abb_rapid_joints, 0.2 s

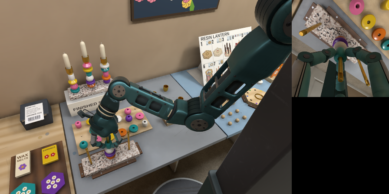R joints -77 12 101 28 -84 138, 121 410 126, 0 -1 -100, 55 -84 1, 23, tips 0 -20 153, 17 10 153, -18 10 153. Torso joints 778. Base. Camera -283 315 730, 73 -7 -68, -7 -100 3
MoveAbsJ [-77.3,12.4,100.6,27.6,-84.0,138.4], vmax, fine, tool0;
g_MoveTo 23.5;
Set_thumb [0.0,-19.7,152.5];
Set_index [17.3,10.0,152.8];
Set_middle [-17.7,10.2,152.7];
Set_torso [778.5];
Set_base [0.0,0.0,0.0];

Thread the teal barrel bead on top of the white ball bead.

MoveAbsJ [-77.3,12.7,101.7,27.5,-85.3,139.1], vmax, fine, tool0;
g_MoveTo 26.1;
Set_thumb [0.0,-21.8,152.0];
Set_index [18.8,11.0,152.2];
Set_middle [-19.2,11.2,152.2];
